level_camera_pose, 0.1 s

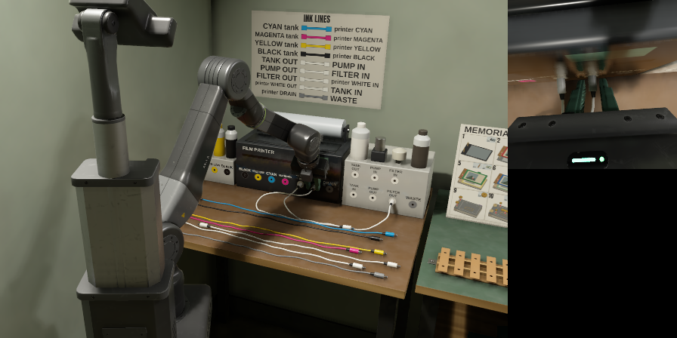R 196 675 1543, 20 87 46, 92 0 -40, 21. Camera 737, 0 37 93, 100 0 0
R549669636520587546592500460021

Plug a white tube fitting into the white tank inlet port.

R548666634520587545592500460021
